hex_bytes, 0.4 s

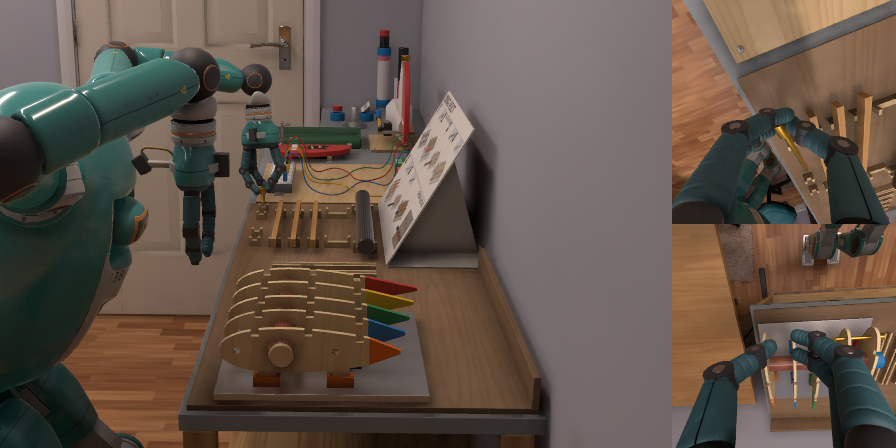R -184 427 1280, 0 100 0, 1 0 100, 15, tips 0 -17 146, 12 15 147, -12 15 146. L -151 566 2134, 9 99 -14, 91 -14 -38, 0, tips 0 9 144, 12 3 142, -12 -15 147. Base. Camera 628, 0 29 96, 100 -1 0

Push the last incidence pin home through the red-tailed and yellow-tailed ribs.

800800800800800800E238008008008008008008008008004FDAB77F37FE7FF849FFF800800800800800800800800800800800800
